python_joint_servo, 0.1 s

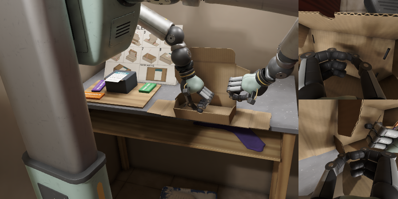R joints 61 70 -101 93 -21 22 7, 493 -295 71, 27 66 -71, -36 75 56, 0, tips 0 2 144, 23 11 109, 0 11 108, -23 11 108. L joints 78 -8 -123 74 -39 -2 90, 439 -169 17, 0 -32 -95, -12 94 -32, 0, tips 0 -1 143, 23 -11 108, 0 -12 108, -23 -11 108. Torso joints 839. Base. Camera -510 -555 594, 75 49 -45, 51 -86 -9
right.servo_j([1.061, 1.227, -1.764, 1.627, -0.367, 0.386, 0.125])
right.gripper.move(0.000)
right.move_thumb(0.000, 0.002, 0.144)
right.move_index(0.023, 0.011, 0.109)
right.move_middle(0.000, 0.011, 0.108)
right.move_ring(-0.023, 0.011, 0.108)
left.servo_j([1.353, -0.136, -2.139, 1.294, -0.676, -0.036, 1.574])
left.gripper.move(0.000)
left.move_thumb(0.000, -0.001, 0.143)
left.move_index(0.023, -0.011, 0.108)
left.move_middle(0.000, -0.012, 0.108)
left.move_ring(-0.023, -0.011, 0.108)
torso.move(0.839)
base.move(0.000, 0.000, 0.000)

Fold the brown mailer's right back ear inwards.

right.servo_j([1.046, 1.207, -1.774, 1.594, -0.366, 0.390, 0.126])
right.gripper.move(0.025)
right.move_thumb(0.000, -0.032, 0.154)
right.move_middle(0.000, 0.012, 0.108)
right.move_ring(-0.023, 0.011, 0.109)
left.servo_j([1.318, -0.124, -2.134, 1.352, -0.683, -0.222, 1.560])
left.gripper.move(0.019)
left.move_thumb(0.000, 0.026, 0.153)
left.move_index(0.023, -0.012, 0.108)
left.move_ring(-0.023, -0.012, 0.108)
torso.move(0.838)
